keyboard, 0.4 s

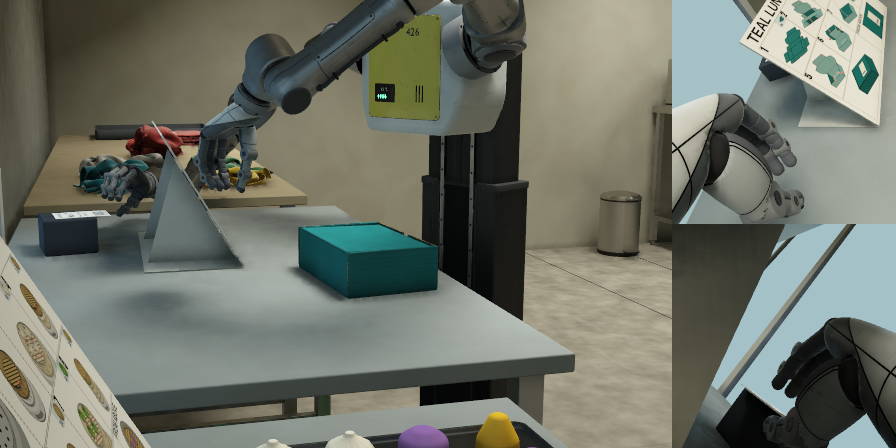R -489 317 2011, -24 51 -82, -9 -86 -51, 27, tips 15 29 134, 24 72 135, 6 73 136, -11 73 132. L -181 209 1557, 0 100 0, 81 0 -58, 24, tips 15 -31 134, 24 -70 135, 7 -71 135, -12 -71 131. Base. Camera 1182, 0 18 98, 100 0 0

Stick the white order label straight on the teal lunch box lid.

R> a7 f4 s24 q2
